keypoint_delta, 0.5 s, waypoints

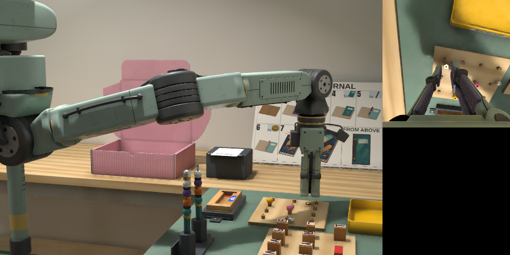R 279 320 1220, 0 100 0, -13 0 -99, 20. Camera 369, 0 14 99, 100 0 0

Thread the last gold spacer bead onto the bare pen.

R499525501500500499499500499
